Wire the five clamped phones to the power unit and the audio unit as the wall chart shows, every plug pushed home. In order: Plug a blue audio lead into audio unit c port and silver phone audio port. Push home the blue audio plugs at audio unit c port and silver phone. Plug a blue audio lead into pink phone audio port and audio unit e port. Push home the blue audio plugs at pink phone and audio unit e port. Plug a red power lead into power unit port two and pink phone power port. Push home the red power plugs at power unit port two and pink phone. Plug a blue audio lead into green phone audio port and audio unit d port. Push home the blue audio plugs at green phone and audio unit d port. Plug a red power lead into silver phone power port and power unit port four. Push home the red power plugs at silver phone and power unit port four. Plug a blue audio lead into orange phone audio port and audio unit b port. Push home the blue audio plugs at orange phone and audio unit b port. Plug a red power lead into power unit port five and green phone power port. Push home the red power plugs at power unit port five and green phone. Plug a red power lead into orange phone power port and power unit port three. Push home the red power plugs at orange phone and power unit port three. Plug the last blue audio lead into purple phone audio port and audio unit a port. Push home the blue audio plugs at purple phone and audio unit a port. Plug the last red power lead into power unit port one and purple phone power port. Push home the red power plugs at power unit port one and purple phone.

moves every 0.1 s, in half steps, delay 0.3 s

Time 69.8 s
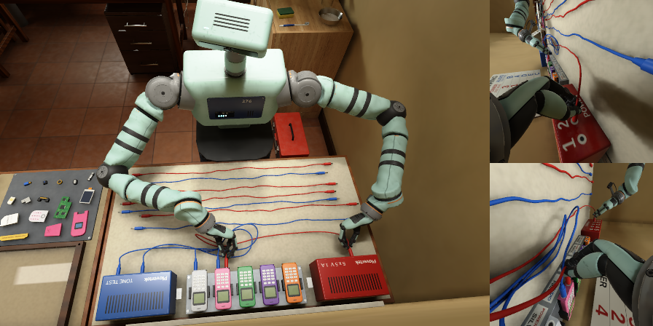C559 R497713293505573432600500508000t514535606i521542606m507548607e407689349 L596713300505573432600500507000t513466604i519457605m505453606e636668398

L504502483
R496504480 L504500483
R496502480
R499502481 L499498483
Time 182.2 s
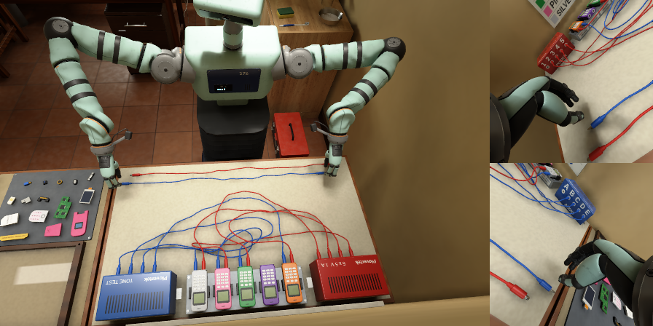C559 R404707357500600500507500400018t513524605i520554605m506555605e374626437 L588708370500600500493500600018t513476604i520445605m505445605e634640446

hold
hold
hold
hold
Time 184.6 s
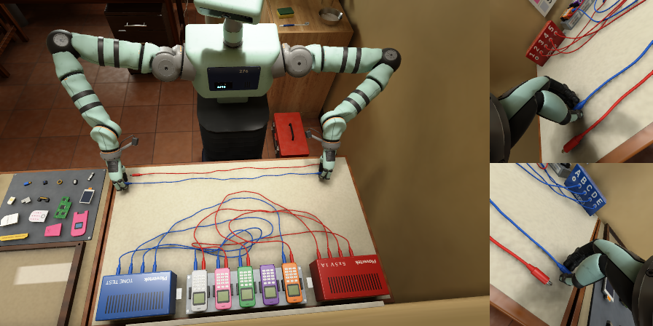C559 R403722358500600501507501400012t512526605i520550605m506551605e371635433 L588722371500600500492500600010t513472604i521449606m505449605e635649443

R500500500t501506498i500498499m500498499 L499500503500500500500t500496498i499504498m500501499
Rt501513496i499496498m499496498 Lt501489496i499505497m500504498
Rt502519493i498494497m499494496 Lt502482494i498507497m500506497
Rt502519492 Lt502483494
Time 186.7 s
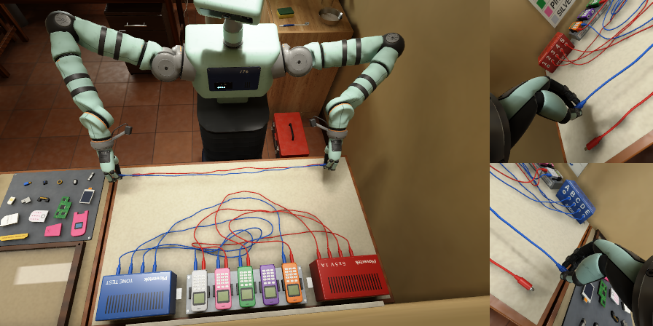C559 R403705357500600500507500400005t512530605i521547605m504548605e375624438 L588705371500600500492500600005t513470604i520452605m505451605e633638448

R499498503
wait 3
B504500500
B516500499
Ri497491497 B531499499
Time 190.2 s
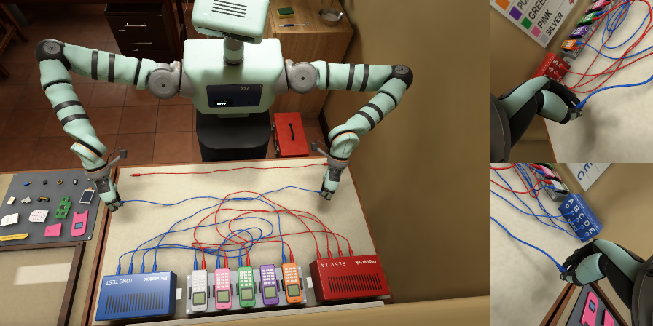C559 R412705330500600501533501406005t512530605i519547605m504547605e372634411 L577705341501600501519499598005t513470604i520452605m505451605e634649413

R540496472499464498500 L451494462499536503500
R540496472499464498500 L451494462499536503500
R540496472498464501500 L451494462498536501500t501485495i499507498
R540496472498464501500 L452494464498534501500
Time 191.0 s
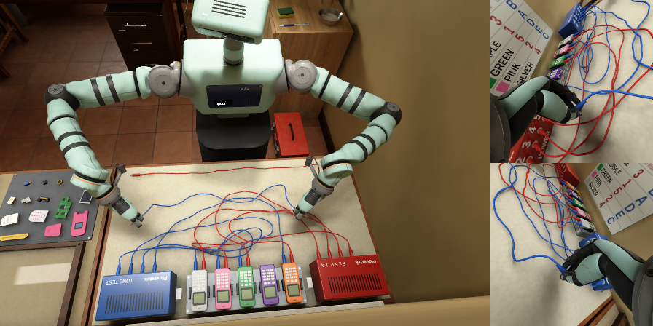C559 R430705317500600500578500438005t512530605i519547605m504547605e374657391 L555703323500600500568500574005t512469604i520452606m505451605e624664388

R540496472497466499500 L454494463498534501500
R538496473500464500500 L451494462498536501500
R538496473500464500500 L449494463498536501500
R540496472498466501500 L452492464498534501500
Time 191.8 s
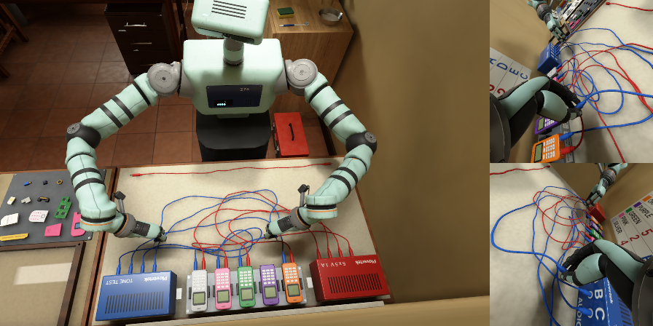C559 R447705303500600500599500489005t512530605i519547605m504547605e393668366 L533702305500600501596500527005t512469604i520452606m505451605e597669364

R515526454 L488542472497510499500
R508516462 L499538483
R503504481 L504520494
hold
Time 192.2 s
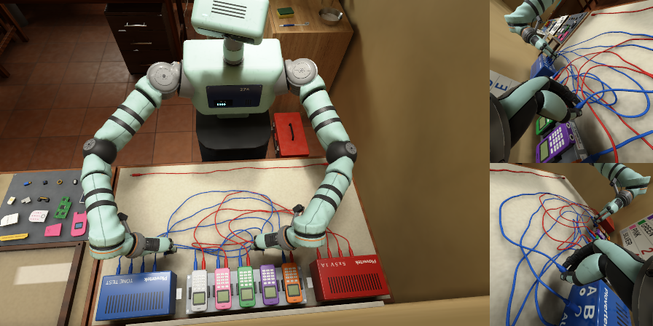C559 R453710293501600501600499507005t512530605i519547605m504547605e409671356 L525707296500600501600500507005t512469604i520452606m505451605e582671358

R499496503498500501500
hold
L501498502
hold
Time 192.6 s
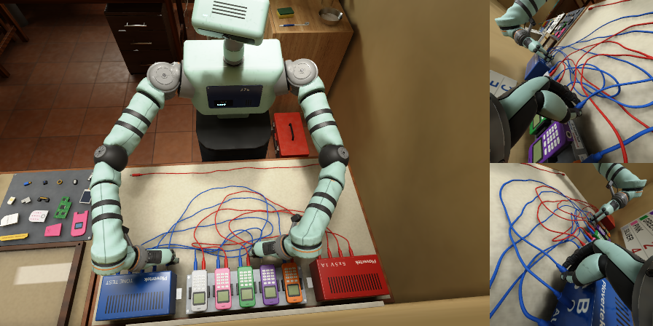C559 R454712288500600500600500507005t512530605i519547605m504547605e412670354 L525711294500600500600500507005t512469604i520452606m505451605e581672358

R500496500500504500500 L504498498500498500500
R499496498500508500500t501517494i498490496m501492496 L506496493503496501500
R500496496 L505496491
R500496494 L501496493500498500500
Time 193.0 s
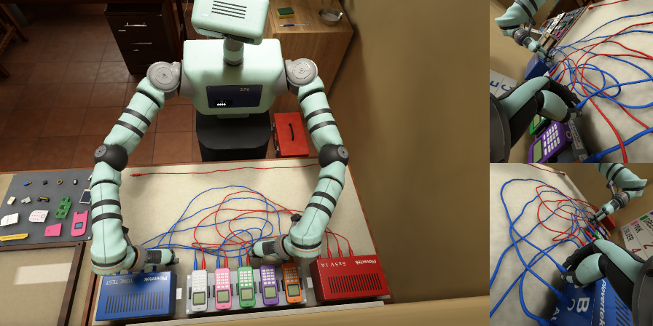C559 R454712288500600500600500507005t512530605i519547605m504547605e413670354 L525712294500600500600500508005t512469604i520452606m505451605e580672358

R501496493m499493497 L501496493
R502496495 L502496495
L501498497
R502498499
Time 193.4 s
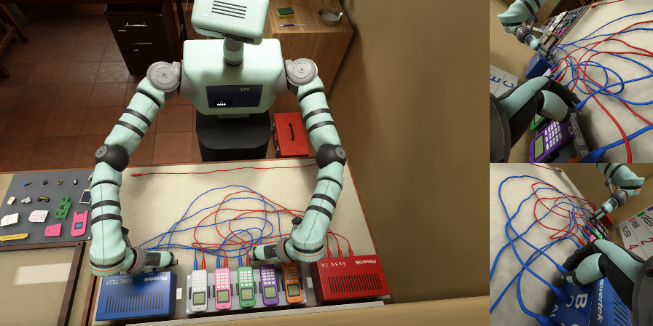C559 R453712286500600500600500504005t511529605i519546605m506547605e415670353 L526712291500600501600500510005t513469604i520452606m505451605e577671357

L502498499
hold
hold
R502496499 L504498498
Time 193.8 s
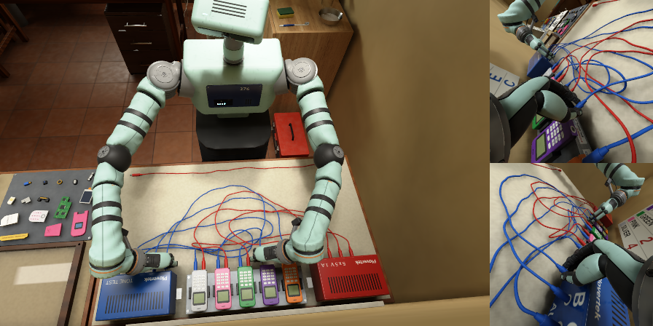C559 R453712286500600500600500504005t512529605i519546605m506548605e416670353 L526712291500600501600500510005t514469604i521451606m505451605e576671357

R502496495 L505498496
R502498495 L504498494
R504498494 L504498494
hold
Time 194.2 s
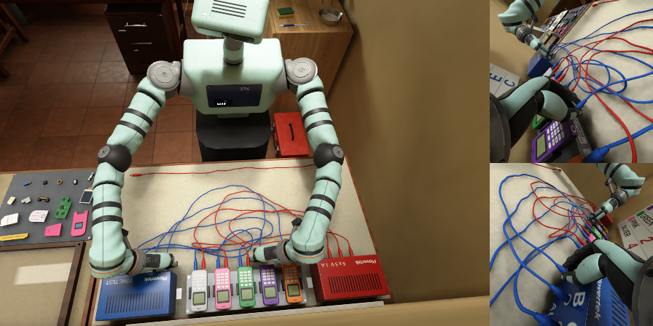C559 R453711285500600500600500504005t512529605i519547605m506548606e417669352 L526712290500600501600500510005t514469604i521451606m505451605e575670357

hold
hold
R501498502t500513496i499493497m499494497 L502498499t500489496i498506498m500505498
Rt500504499i500498499m500498499 L501498502t500496499i499502499m500502499
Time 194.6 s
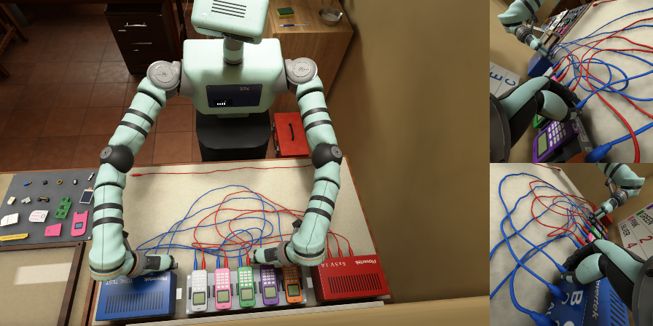C559 R454712285500600500600500504005t512529605i519547605m506547605e418669352 L526711290500600501600500510005t514469604i521451606m505451605e574670356

R501496502t500499500i500501500m500501500 Lt500501500i500499500m500499500
R502496504498502501500t500499500i500501500m500501500 L501498502498500501500t500501500i500499500m500499500
R500498506488500498500t500499500i499502500m500502500 L500496506488500498500t500502500i500498500m500498500
R499498513478498499500t500498500i500502500m500503500 L501496513477500497500t499502500i500498500m500498500
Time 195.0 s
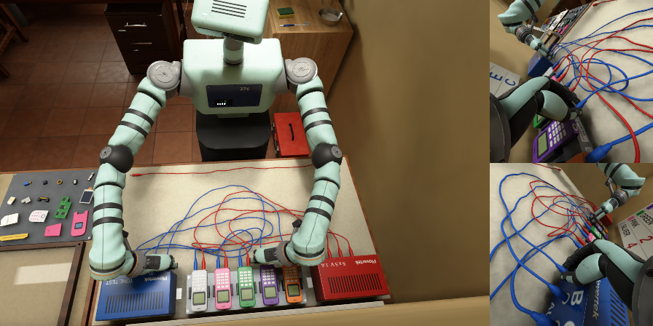C559 R454712285500600500600500504007t513528605i519547605m506548606e417669352 L526712290500600501600500510006t514470605i520450606m505450605e575670357

R499496518469500498500t500495500i500506500m500506500 L500498520471502497500t499504500i500495500m500496500
R500498520466500497500t500496499m500504500e442518538 L500498522466502497500m500497500
R500498520464498498500t500499499i501504500 L500498520464500498500i500498499
R499500518464498498500 L500500520464500498500
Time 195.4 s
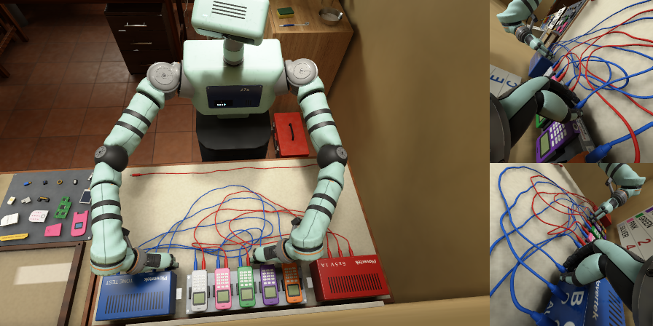C559 R454712285500599488600500504011t513526605i519550605m506551606e407673357 L526712290501599489600500509011t514472605i520448606m505448605e584674360

R498502516464498498500 L501502517464502498500
R498500516464498498500 L501502517464502498500
R498500516466498497500 L501502517464502498500
R500500515466498497500 L499500518464502498500
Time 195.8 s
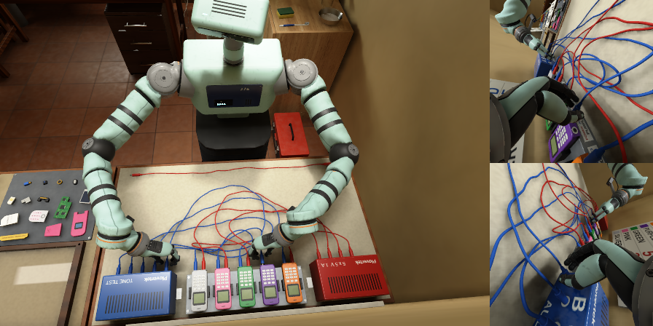C559 R453712288502592462600500505018t513524604i520554605m506554606e395677367 L526712293504593462600500509017t513475605i520446605m505446605e595679366

R500500515469498498500 L500500515469500498500
R501500513475498498500 L500500511475500498500
R500498506487498499500 L500500506e507508506
L502500504496500500500e502498499
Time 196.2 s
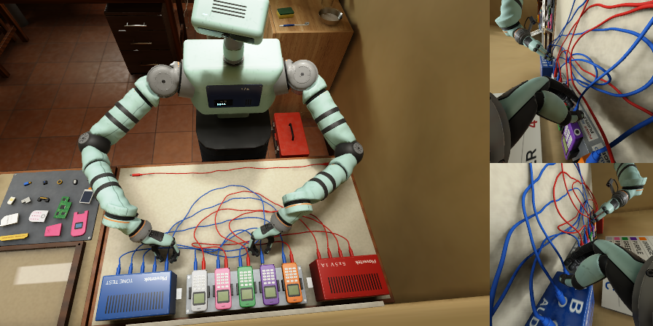C559 R453712290504579439600500506017t513524604i520554605m506554606e389682376 L526712296504579439600500508017t513475605i520446605m505446605e601685372

L501498502
hold
R502498504
hold
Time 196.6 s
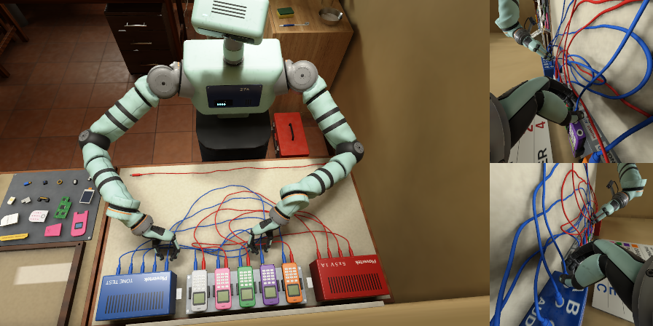C559 R453712291505573432600500507017t513524604i520554605m506554606e388684377 L526712296505573432600500508017t513475605i520446605m505446605e602686373

hold
R503498501
hold
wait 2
R500498504t500504500i500495500m500494499 L502498504t499494500i500504500m500505500
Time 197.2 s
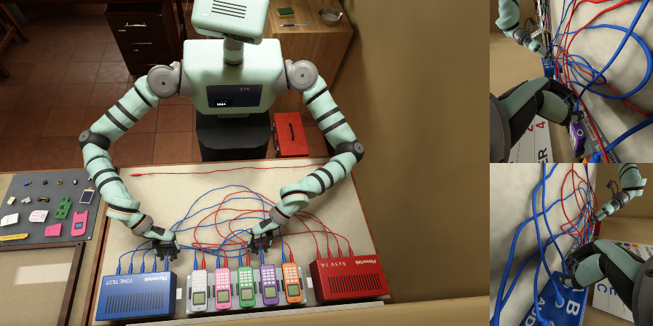C559 R453713291505573432600500507017t513524604i520554605m506554606e388684377 L525712296505573432600500508017t513475605i520446605m505446605e602686373

R500500504 L502500504
Rt500504500i500494500m499494500 Lt500494500i499505500m500505500
R501498502t500504500i500494500m499495500 Lt500494500i499505500m500505500
Rt500504500i500494500m500495500 L501498502t500495500i500505500m500505500
Rt500504500i500494500m500495500 Lt500495500i500505500m500505500
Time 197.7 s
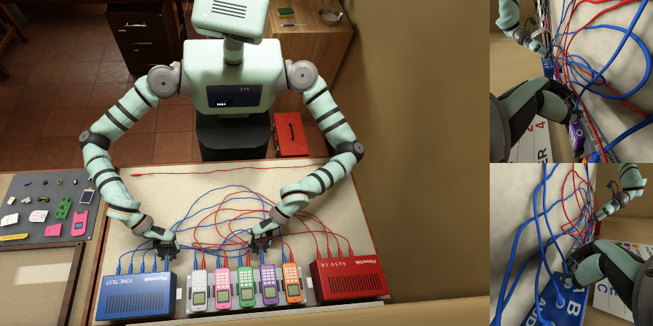C559 R453713291505573432600500507010t513527604i520550606m506549605e388684378 L526713297505573432600500508009t512471605i520449605m505450605e602686373

Rm500499500 Lt500500499i500505500m500501500
Rt500506498i499496498m500496498 Lt500500499i500505500m500500499
Rt501514495i498493497m499492496 Li500506499
Rt502518493i497491496m499490495 Li500506498
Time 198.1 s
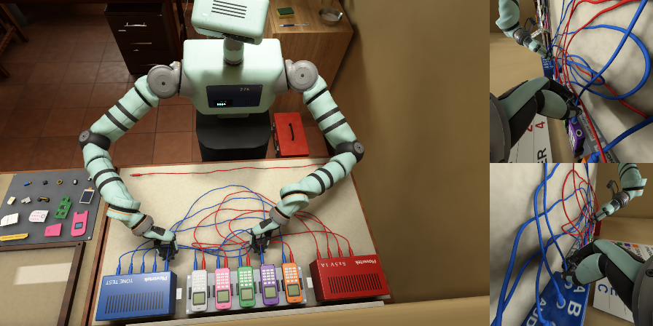C559 R453713291505573432600500507002t513530605i520544606m506545606e388684378 L526713297505573432600500508001t513467605i520454606m505453606e602686373

R500496496t501515495i498493498m499491496 L503496497t501492498i499503499m500504499
R501496491 L502498490t501487496i498504498m500506498
R501498491 Lt500491497i498502499m500504498
R501500491499502498500t501516494i498493497m499490495 Lt500490497i498503499m499505498
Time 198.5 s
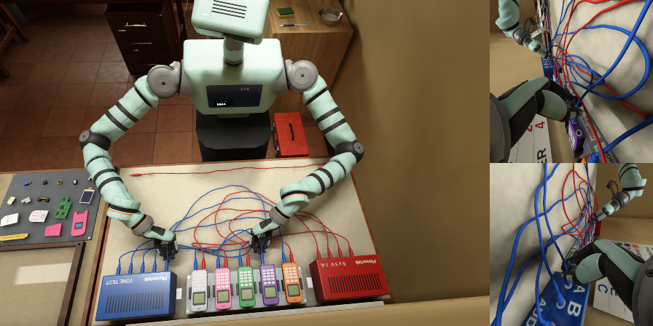C559 R453713291505573432600500508000t513532604i519542605m505545606e388684377 L526713296505573432600500508000t513469605i521459605m505453605e602686373

Rt501518493i498493497m499489495 Lt500489496i498504498m499506497
L504500494t500487495i498506498m499507497
Lt501486494i498506497m499508496
L504498494500500500500t501484494i498507497m499509496
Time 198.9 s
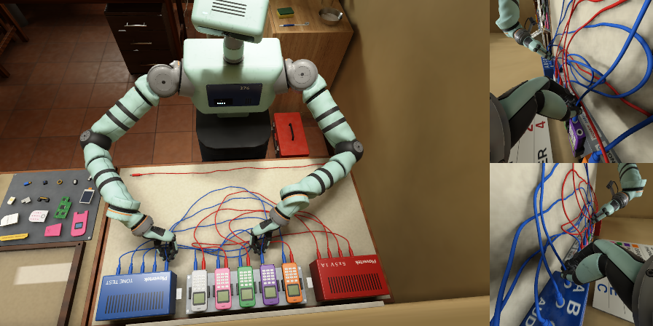C559 R453713291505573432600499507000t513532605i520541605m506545606e389684377 L526713296505573432600500507000t514467605i520458605m506453606e601686373

Li498507497
hold
R501500491 L505502491
R501500487 L505502487
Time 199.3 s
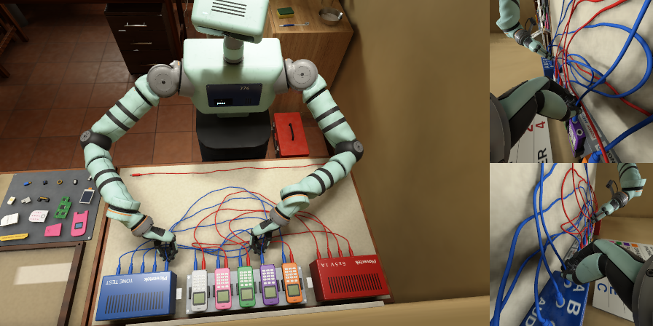C559 R453713291505573432600499507000t514532605i520541605m508545606e389685377 L526712296505573432600500507000t514466604i519458605m505453606e601686373

R499500483 L506502482
R500500480 L507502480
R501502478 L508504477
R501504478
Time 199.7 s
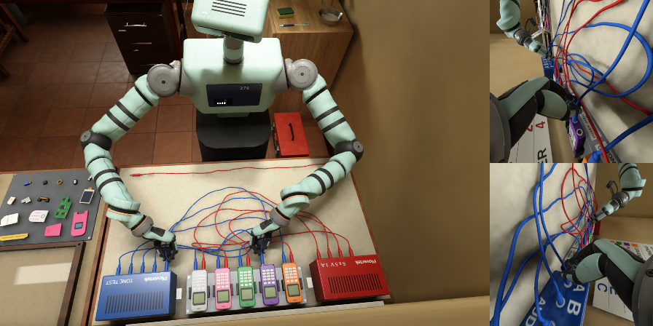C559 R453713290505573432600499507000t514532604i520541605m508545606e389685376 L526713296504573432600500507000t514466604i519458605m505452606e601686372

R501504482 L508504483
R497500484 L508502483
R500500485 L506500482
R505502485 L501502482
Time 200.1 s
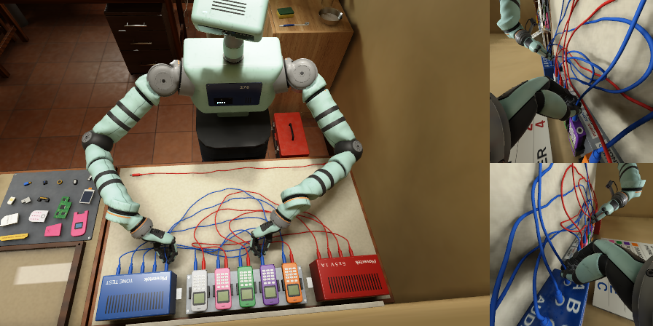C559 R453713289505573432600499507000t514532604i520541605m508545607e390685375 L526713295504573432600500507000t514466604i519458605m505452606e601685372

hold
R500504485 L506502482
hold
hold
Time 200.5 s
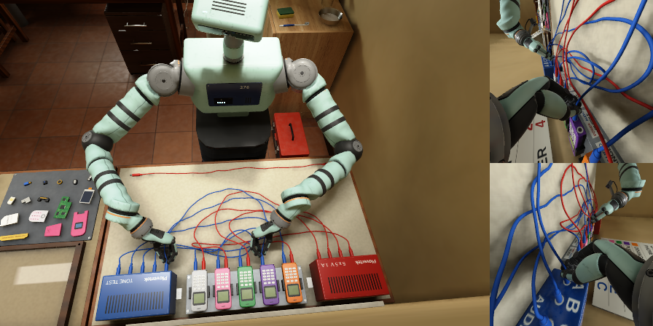C559 R453712289505573432600500507000t514532604i520541605m508545607e390685375 L526712294504573432600500507000t514466604i519458605m506452606e600685372

R501502491 L504502490t501484493
R500500496t500513495i498496498m497492495 L503500497t500488495i499504498m499507496
R501498502t499502498i500506500m497500497 L501498502t500499498i501495500m500500498
R500496506t499493500i500509500m498507499 L500496506t499508500i501488501m500494499
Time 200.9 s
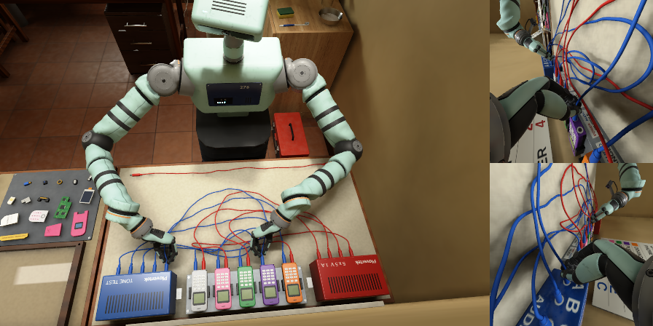C559 R453712289505573432600499507000t514532604i520541605m508546607e390685375 L526712295504573432600500507000t514466604i519458605m506452606e601685372

Rt499491500i501512500m499509499 Lt499510500i501489500m500493500
R500492506500500500500t500491501i500512500m499509500 L500492506502500499500t499511501i500490500
R500478511509500501500t500495500i500506500m499504500 L500478511509500501500t500505501i500496500
R501462513519500503500t500499500m500501500 L501464513518500501500
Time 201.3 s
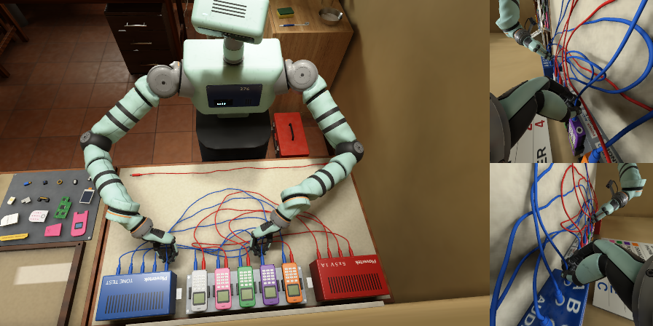C559 R453713289505573432600500507006t513530604i520547605m506549605e389684376 L526713295505573432600500507007t513469604i520451606m505449605e602685373

R499456513528500504500 L504456514528500504500
R494456516533502501500 L510456518535496505500t500499500
R487466521535508500500 L522466526535492505500
R482476525534512499500 L533478532533490506500
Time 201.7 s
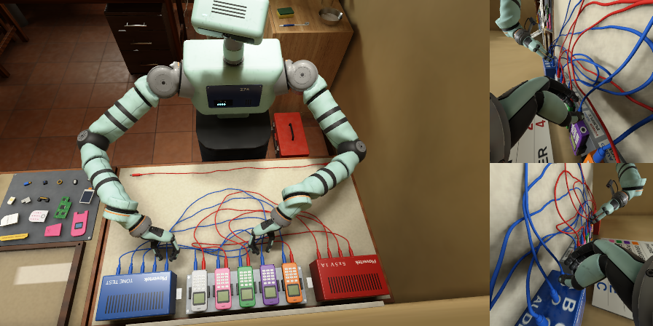C559 R453708291504580440600500507019t513524604i520555605m505555605e389678374 L526708297504580440600500507019t513477605i520445606m505445605e602679370

R479486528534512499500 L543488534533488506500
R478492531532514499500 L548492536533486506500
R474496531530516498500 L551496537531484506500
R473496533530520498500 L551496539529482507500
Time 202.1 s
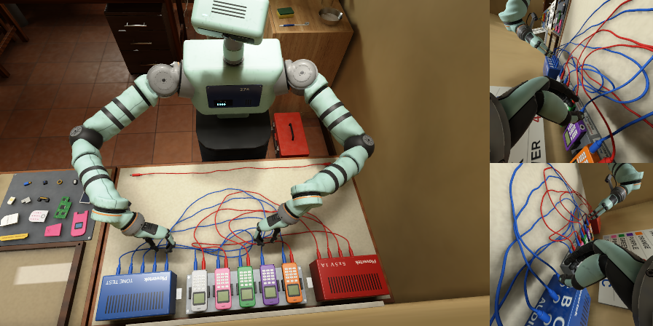C559 R449702296502593462600498500019t513524604i520555605m506555605e388670372 L532702303504593463599501514018t513476605i520445606m505445605e606671371

R472496536525524498500 L555496542525476507500
R470496537520528496500 L556496546522472506500
R471496538514530498500 L556496546515470505500
R471496538510532498500 L554496545510468504500
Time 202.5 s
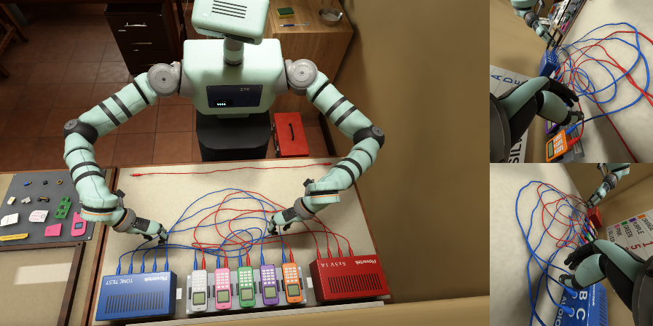C559 R443702304499599485599498485019t513524604i520555605m506555605e384665376 L543702312502599485596502528018t513476605i520445606m505445605e615667378

R470496537507534497500 L553496543508466503500
R471496534506534498500 L550498542504466500500
R473496533504534498500 L548498541502466499500
R475498532502534499500 L545496540500466500500
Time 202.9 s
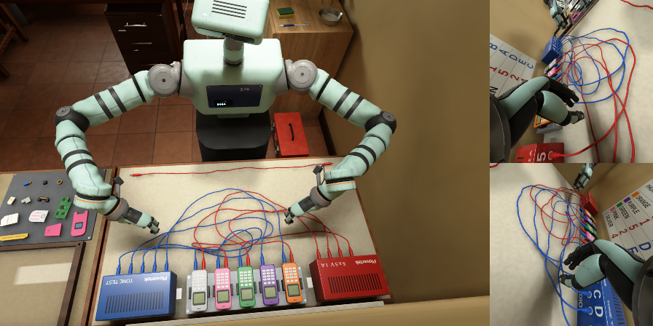C559 R437702312499600495592499462019t513524604i520555605m506555605e377659386 L555702322501600496586501550018t513476605i520445606m505445605e625662390

R475498532500534500500 L545496540500464500500
R473496533500534500500 L547498539500464500500
R475496532500534500500 L546496537500466500500
R475498532500536500500 L544496538500466500500
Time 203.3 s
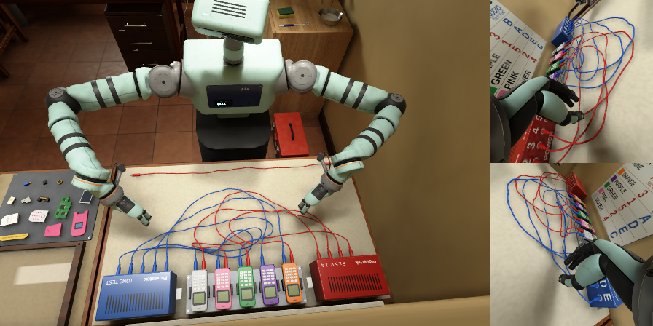C559 R431702320499600497579499438019t513524604i520555605m506555605e372651397 L566701331501600497570501572018t513476605i520445606m505445605e632655404

R475498532500534500500 L545498540501466502500
R475496532502534499500 L545498540501466502500
R475496532502534499500 L545496540500466500500
R476496532502534499500 L544496538502466499500
